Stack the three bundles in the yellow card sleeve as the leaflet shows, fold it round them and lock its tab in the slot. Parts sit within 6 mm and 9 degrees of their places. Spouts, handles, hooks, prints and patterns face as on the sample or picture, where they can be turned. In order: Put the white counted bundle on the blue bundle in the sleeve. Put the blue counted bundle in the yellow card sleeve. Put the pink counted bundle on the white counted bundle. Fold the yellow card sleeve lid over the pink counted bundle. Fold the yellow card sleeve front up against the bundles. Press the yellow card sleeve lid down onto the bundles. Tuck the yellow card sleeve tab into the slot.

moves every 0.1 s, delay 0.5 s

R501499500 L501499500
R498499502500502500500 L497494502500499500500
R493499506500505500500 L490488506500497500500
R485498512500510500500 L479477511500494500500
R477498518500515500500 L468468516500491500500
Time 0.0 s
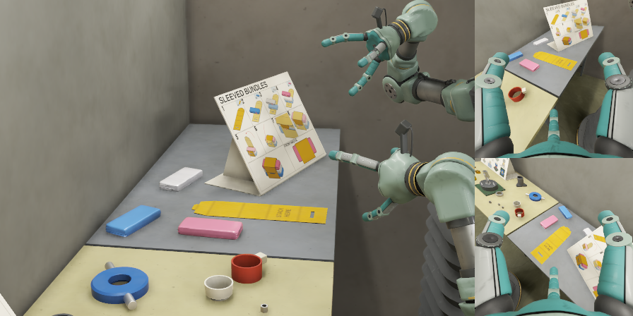C519 R570573647418544463472526592142t500418647i571541647m429541647e624599715 L564607546460527588578461548142t500582647i571459647m429459647e610651466

R470498524500519500500 L459460520500488500500e444463519
R465499527500521500500 L454455523500486500500e441457524
R462499529500523501500 L454453524500486500500e443455527
R461499530500523501500 L456454524500487501500
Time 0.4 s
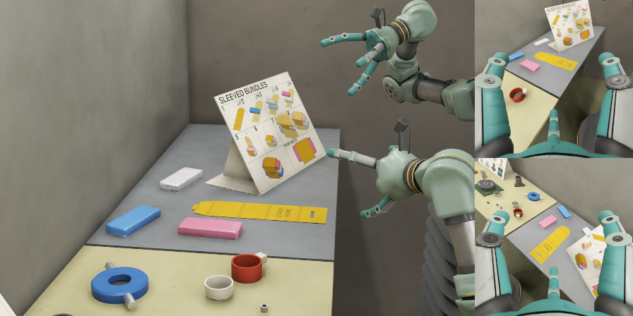C519 R569573648417544465475526593142t500418647i571541647m429541647e624599715 L563606547459527587578461549142t500582647i571459647m429459647e609651466

R463498528500523501500 L462460520500489501500
R466498526500521500500 L470468516500491501500
R472498521501518500500e492483496 L481478510500493500500e483481511
R478498516501514500500e496484498 L490487505e490490508
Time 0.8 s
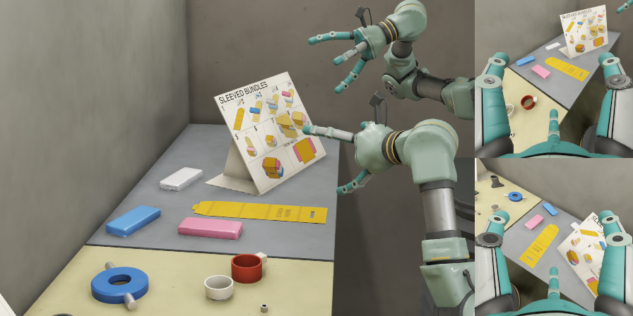C519 R559573656412544482493526596142t500418647i571541647m429541647e623596715 L550594553448528581571460558142t500582647i571459647m429459647e593640471

R486498511501510501500e499487499 L497494501
hold
hold
hold
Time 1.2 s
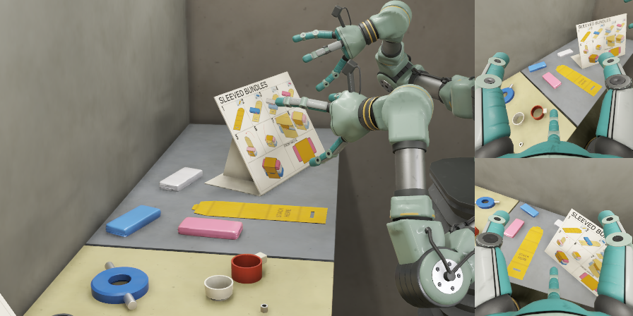C519 R548573665410544501514526595142t500418647i571541647m429541647e619592714 L538583559440528575564461566142t500582647i571459647m429459647e579627479

hold
hold
hold
hold
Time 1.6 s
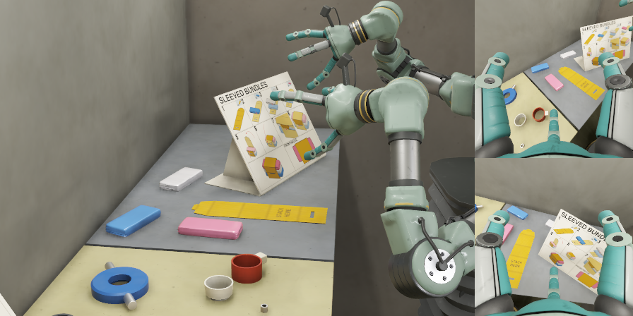C519 R542573670411544513526526593142t500418647i571541647m429541647e619588713 L535580560437528573562461568142t500582647i571459647m429459647e577623481

R502497498 L502498498
hold
hold
L502498499
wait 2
B502500503
B507500513
